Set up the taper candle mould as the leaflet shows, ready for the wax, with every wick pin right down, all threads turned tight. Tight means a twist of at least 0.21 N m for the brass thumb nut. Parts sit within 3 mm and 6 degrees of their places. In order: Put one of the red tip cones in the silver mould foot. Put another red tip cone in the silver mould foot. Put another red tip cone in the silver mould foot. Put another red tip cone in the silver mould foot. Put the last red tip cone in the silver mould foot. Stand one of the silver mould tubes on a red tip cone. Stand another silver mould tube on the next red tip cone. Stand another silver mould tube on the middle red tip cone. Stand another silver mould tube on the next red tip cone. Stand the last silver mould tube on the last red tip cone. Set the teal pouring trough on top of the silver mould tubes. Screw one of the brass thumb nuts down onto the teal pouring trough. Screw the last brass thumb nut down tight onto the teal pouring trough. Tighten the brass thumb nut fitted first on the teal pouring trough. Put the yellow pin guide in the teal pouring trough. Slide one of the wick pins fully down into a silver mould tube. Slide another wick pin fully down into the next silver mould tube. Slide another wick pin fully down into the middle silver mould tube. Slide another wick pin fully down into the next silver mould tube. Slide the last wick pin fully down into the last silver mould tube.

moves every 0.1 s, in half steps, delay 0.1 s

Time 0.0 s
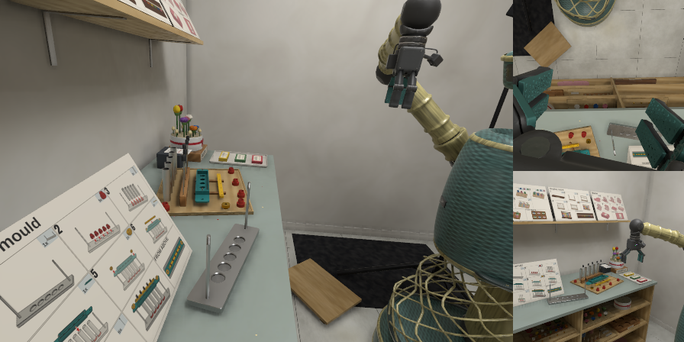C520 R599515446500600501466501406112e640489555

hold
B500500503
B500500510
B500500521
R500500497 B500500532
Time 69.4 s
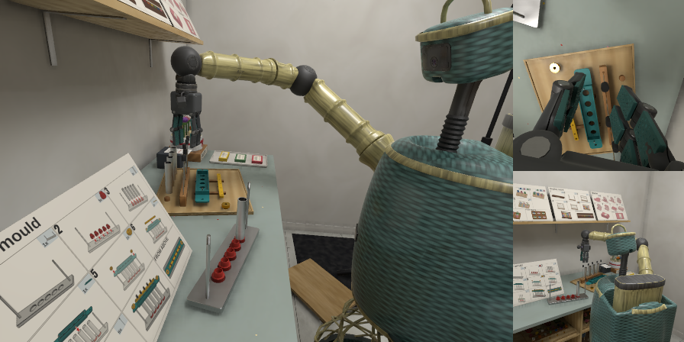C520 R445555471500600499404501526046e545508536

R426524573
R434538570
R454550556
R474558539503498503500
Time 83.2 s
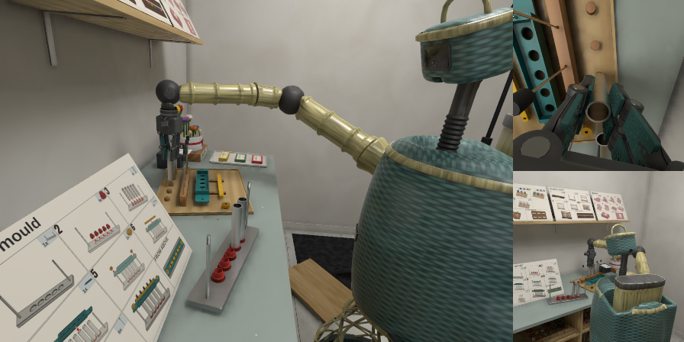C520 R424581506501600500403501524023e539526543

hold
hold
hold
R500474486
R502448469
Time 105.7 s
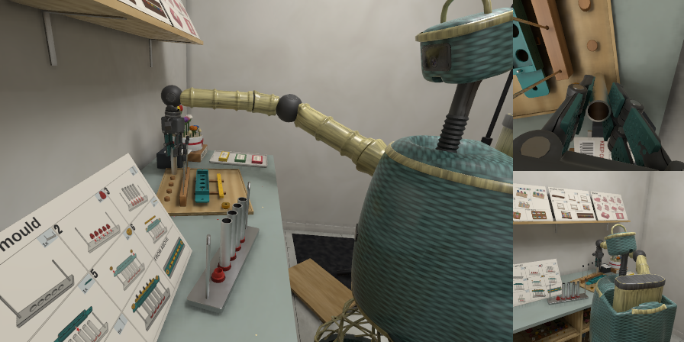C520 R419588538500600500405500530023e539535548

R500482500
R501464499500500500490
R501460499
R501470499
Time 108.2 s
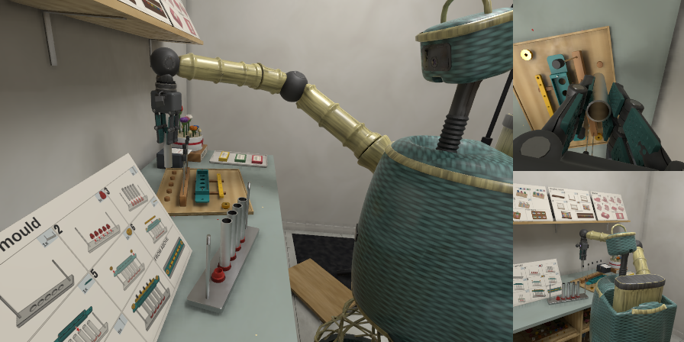C520 R433556471500600501404499529022e537510529

R540490393
R541494395499498499500
R544496398
R547498398
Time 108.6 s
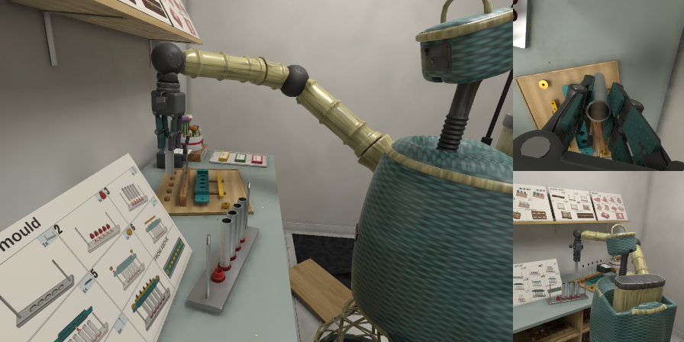C520 R442555448499600501404499528022e536505522

R547500398
R547502395
R547504398
R550506398
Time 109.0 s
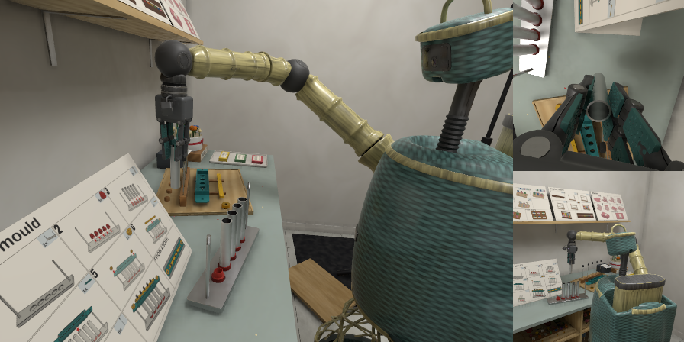C520 R452555425499600501404499528022e534500513

R551506399497498500500
R552508400
R554510402
R555512403
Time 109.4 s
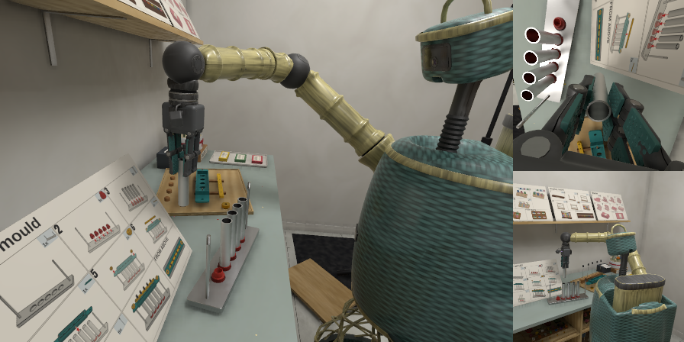C520 R463557404499600500404499527022e532497502

R560518407
R567526417
R574536433
R565548457
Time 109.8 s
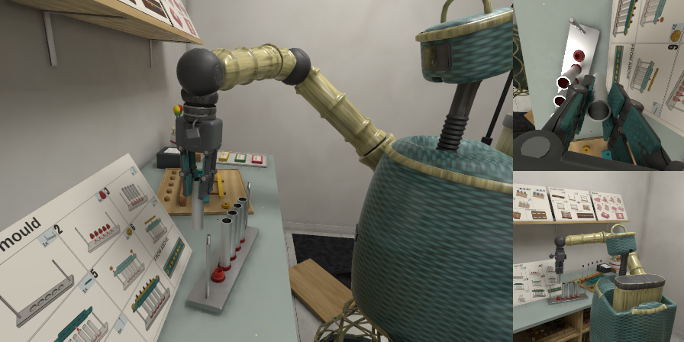C520 R477562385499600500404499528022e530494492

R551556477499498499500
R528550491
R511538497
R504520499
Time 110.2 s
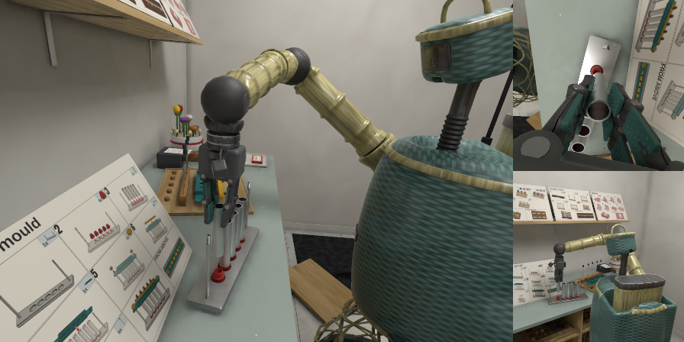C520 R486573380500600500404500527022e529495492

hold
hold
hold
R500508500
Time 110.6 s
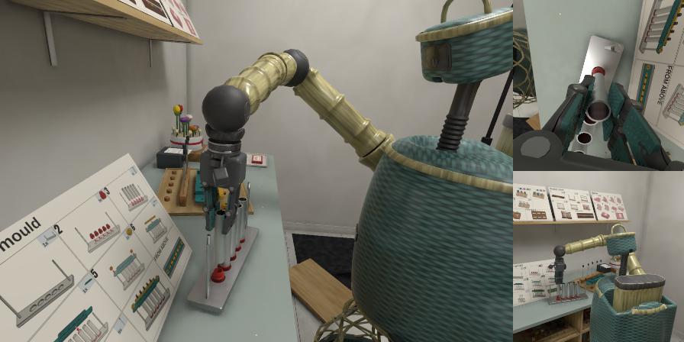C520 R487575380500600500404500527022e529496492

R500516500
R499522499
R499524499
R500520500
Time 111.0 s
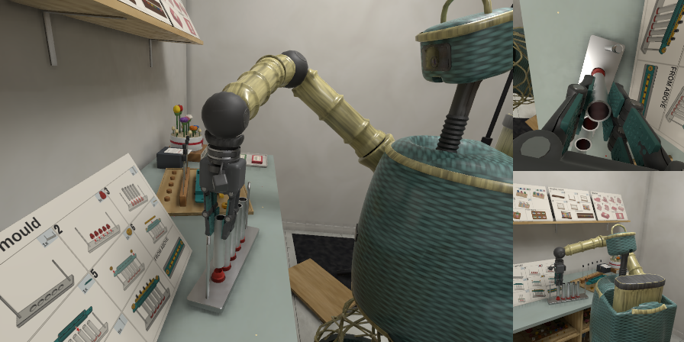C520 R486579380500600500404500527022e527497491

R500514500
R500512500
R500512500
R500512500
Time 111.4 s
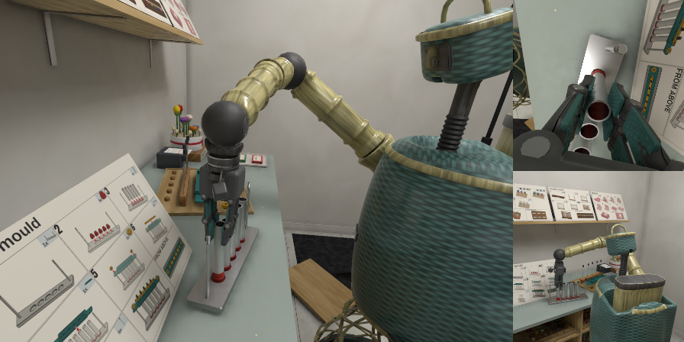C520 R486582380500600500404500527022e526498491

R500512500
R500512500
R501512499
R501508499
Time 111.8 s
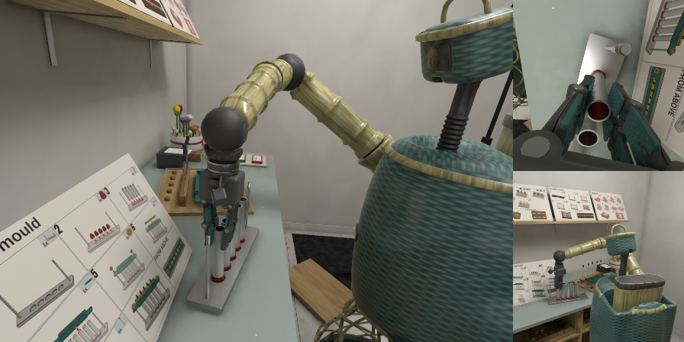C520 R486585380500600500404500527022e526499491

hold
hold
R499502501500500500512
R500500500
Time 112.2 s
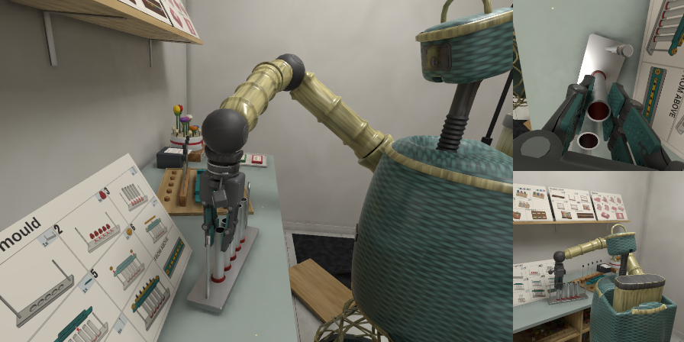C520 R486585380500600500404500527026e526500491

hold
R501498501
hold
hold
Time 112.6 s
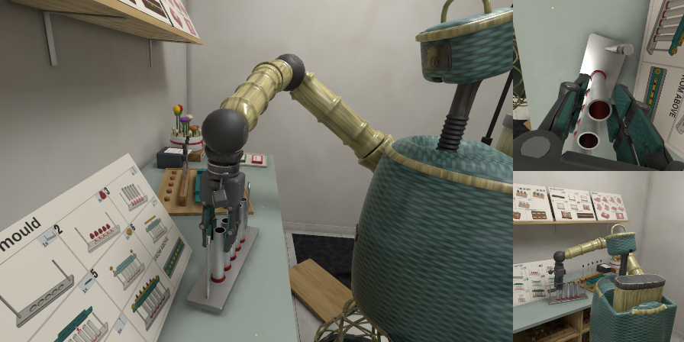C520 R487585380500600500404500527035e526499491

hold
hold
R500468500
R500436503
R500424517500498500500
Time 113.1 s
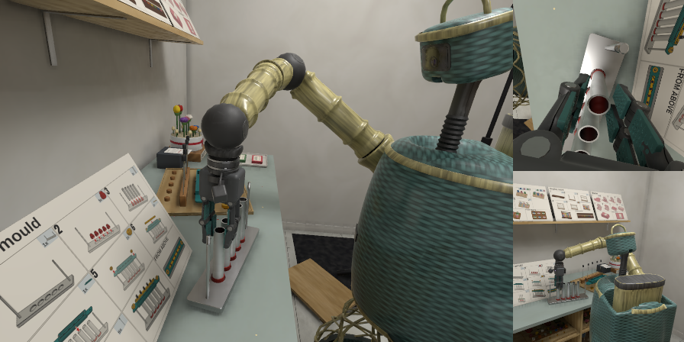C520 R486578380499600500404500527035e528497492

R496432538500496500529
R491446569500494500500
R491460595500492500500
R490476608501492499500
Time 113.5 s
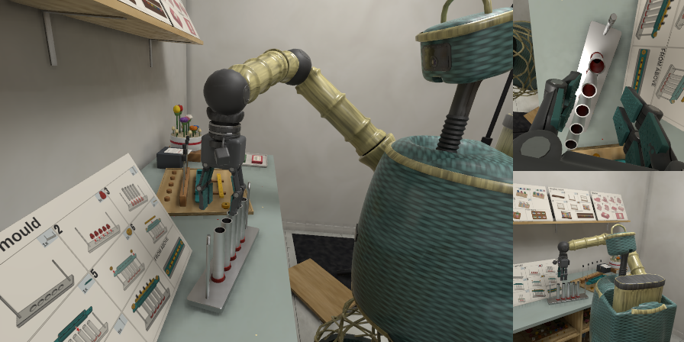C520 R485566394499600499403499522064e534495505

R487488610501492499500
R486500612503492500500
R484504613503492500500
R486508612501492499500
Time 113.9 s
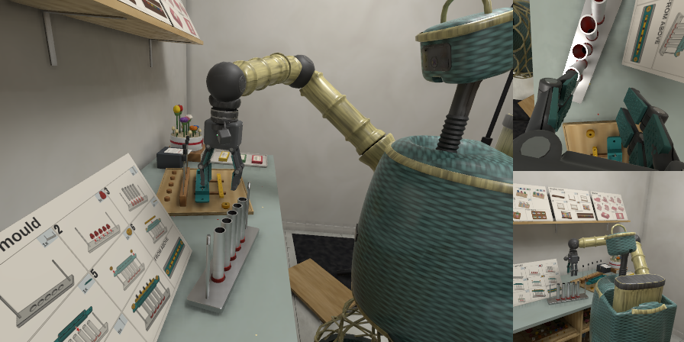C520 R482565418499600500401499516064e541499524

R484510611500492500500
R483510609500492500500
R483510609501490499500
R482510611503490500500
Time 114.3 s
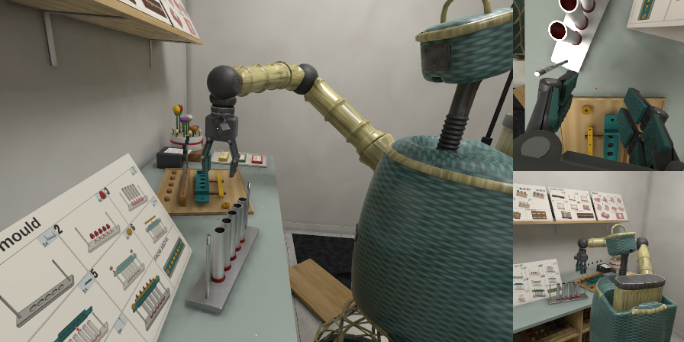C520 R479567442500600499400500510064e550506541

R480510609503490500500
R479512608500490500500
R476514608500490500500
R477516609501490501500
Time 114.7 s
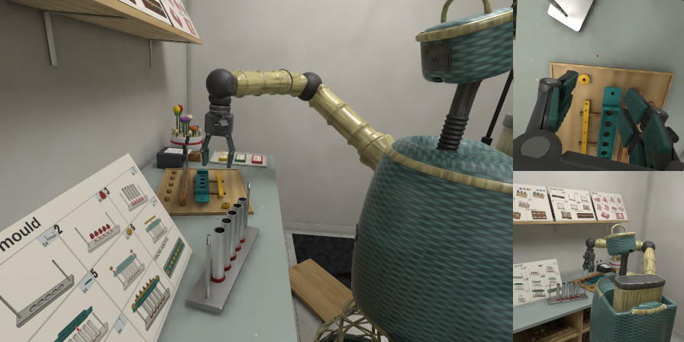C520 R474569466500600499400500502064e558514553

R480518609503490500500
R477524606503490500500
R469530601501488501500
R459540591500488500500
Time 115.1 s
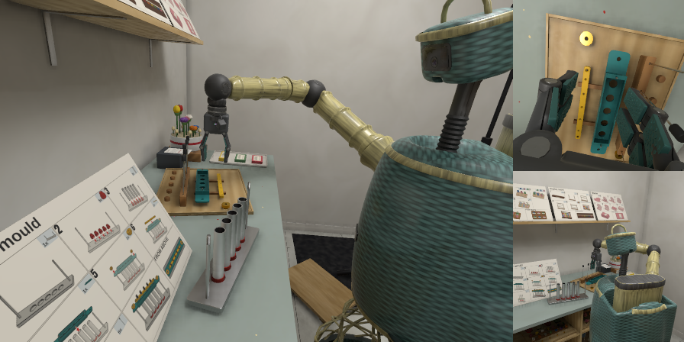C520 R468574489500600499400499493064e565521563

R449546581501488499500
R447550563503488500500
R454546547501490501500
R468538530501494501500
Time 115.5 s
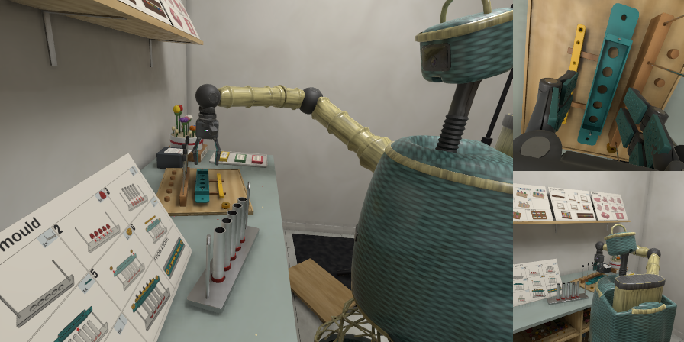C520 R458585504501600499401500485064e562528564

R480530514
R492518503
hold
hold
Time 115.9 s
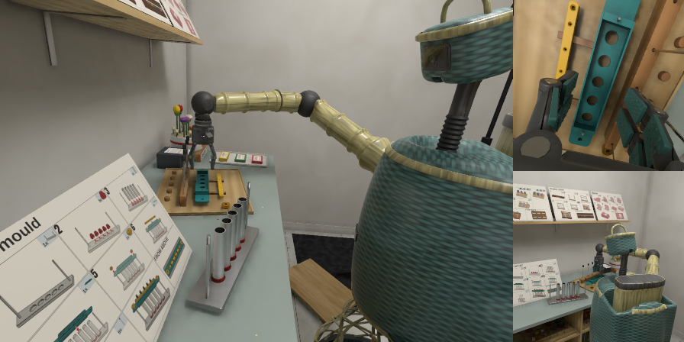C520 R455589506500600499401500484064e561530564

hold
hold
R500528500
R501554501e494530509
R501566501
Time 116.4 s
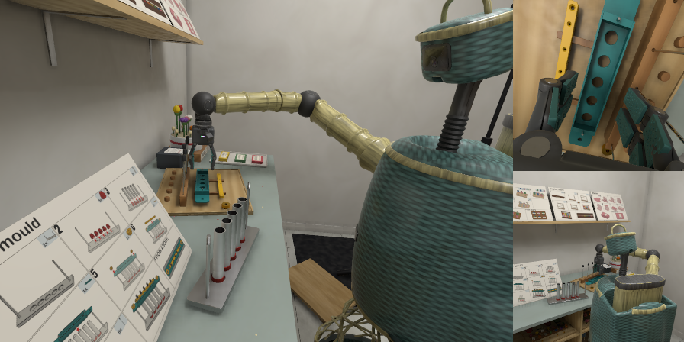C520 R455593506500600500401500484064e561533565

R500556500
R501542499
R501532499
R500518500
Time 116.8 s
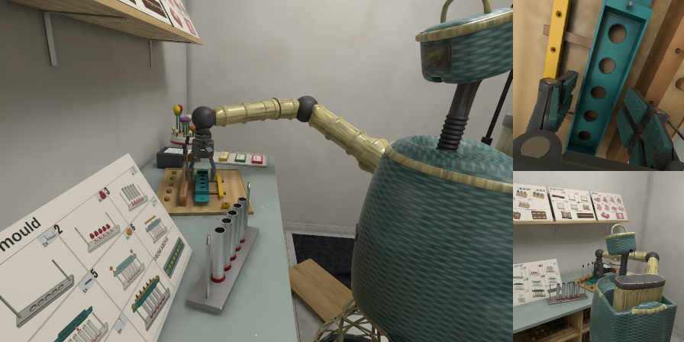C520 R455604506500600500401500484064e560537566

hold
R500498497
R501498499501500499478
hold
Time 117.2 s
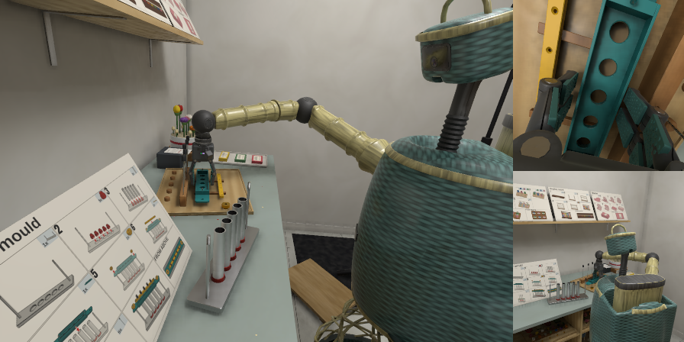C520 R455605506500600500401500484063e560537566

R500500500500500500500
hold
R500496500
R500478500
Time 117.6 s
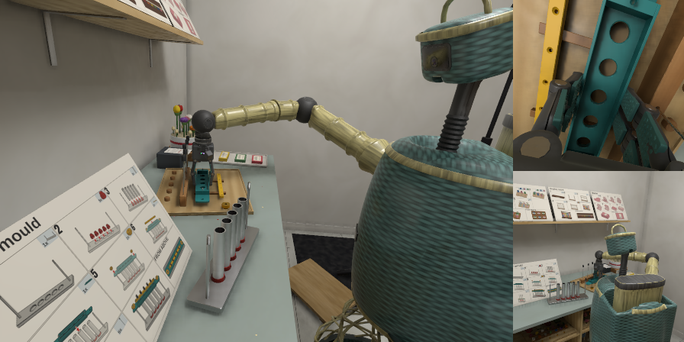C520 R455605506500600500401500484050e560537566

R500458497
R500454497
R501466499
R500482500
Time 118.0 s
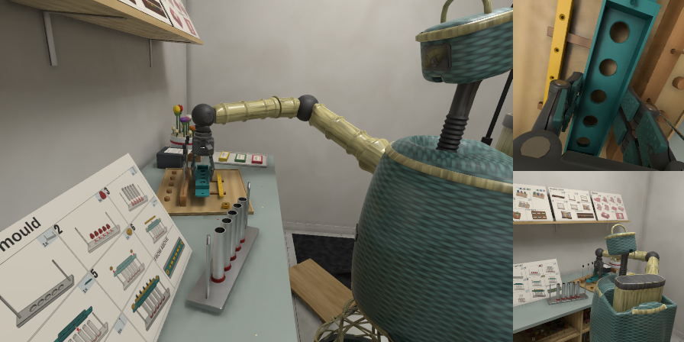C520 R455598506500600500401500484050e561534566

R500492500
hold
hold
R507470487500502500500
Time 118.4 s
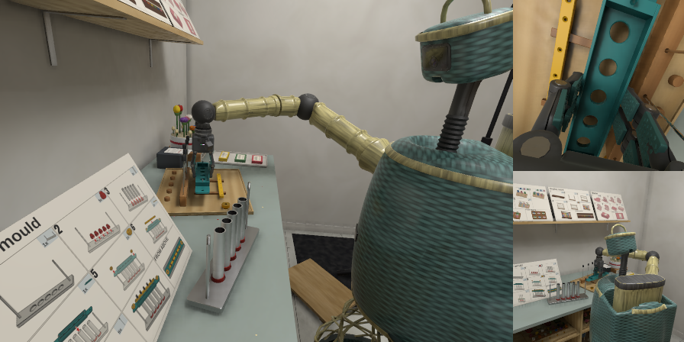C520 R455597506500600500401500484050e561534565

R515444470500504500500
R529434444500508500500
R540440425500514500500
R546450413500516500500
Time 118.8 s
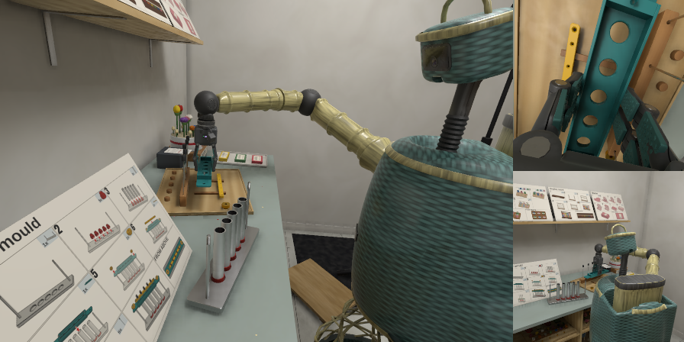C520 R461585496500600500400500491050e562526563

R544454406500516500500
R535458401499518499500e481464468
R526462396499516499500e473466462
R520468394500512500500e465466455
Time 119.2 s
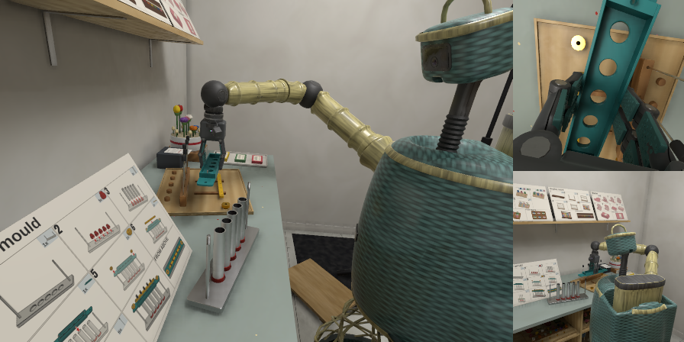C520 R469576475500600500400500503050e559518557

R517472391500510500500e461466448
R513476390e460468444
R511480391500504500500
R511480391500504500500
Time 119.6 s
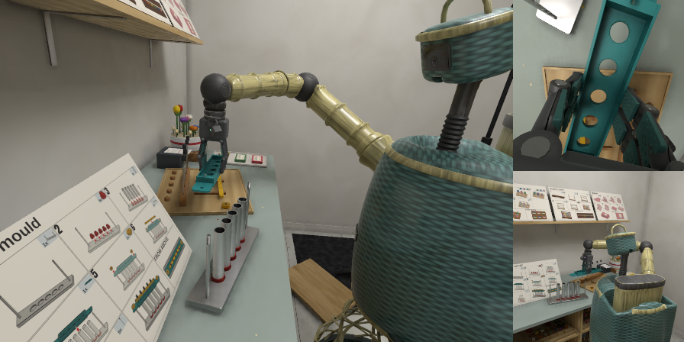C520 R472571452500600501400500509050e550510544

R513480390499506501500
R514482391497510500500
R514482391497516500500
R514482391499516499500
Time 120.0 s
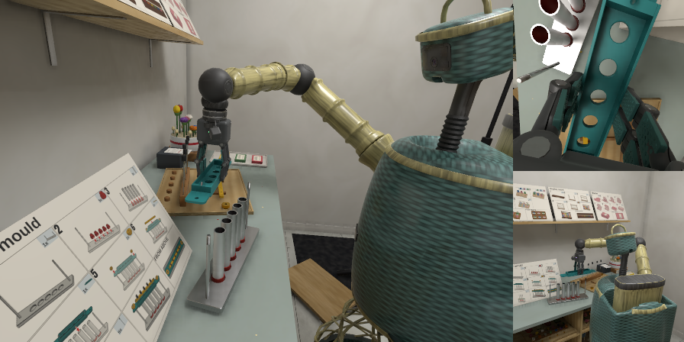C520 R476567428500600500401500517050e542503529

R513484395500512500500
R510486407499510501500
R509488422499508501500
R506494445499506499500
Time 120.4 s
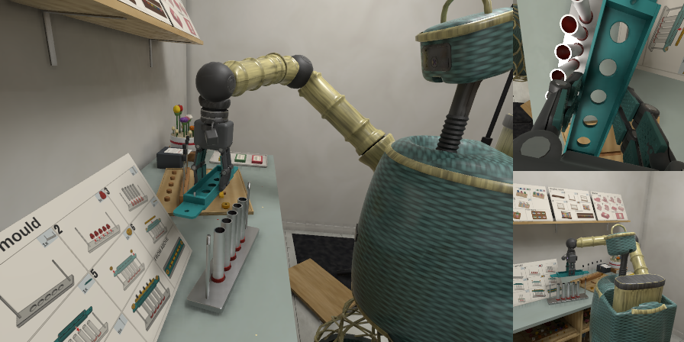C520 R478565408500600501403500525050e536497513

R504500465499504499500
R503500483
hold
hold
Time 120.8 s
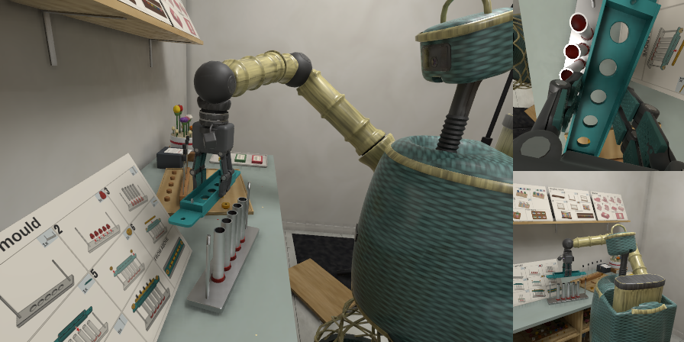C520 R479565403500600500404500527050e535497509

hold
R518500496
R538502490
R547500487
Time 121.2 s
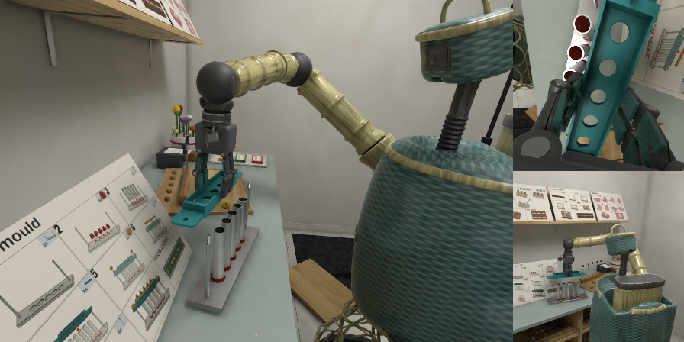C520 R483565402500600500404500527050e536496510

R544500487
R537504488
R528506491
R517510494
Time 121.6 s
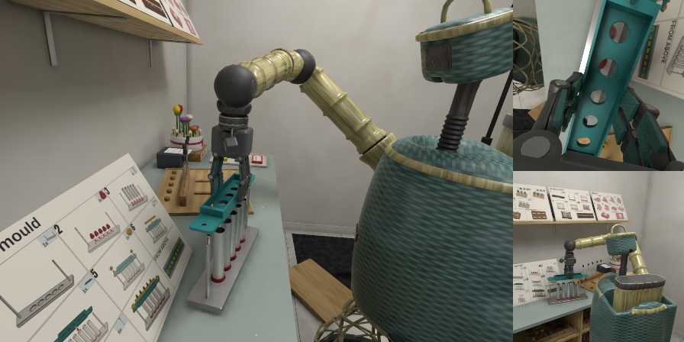C520 R491566400500600500404500527050e538494510

R508514497
R504516499
R501514499
R500514500
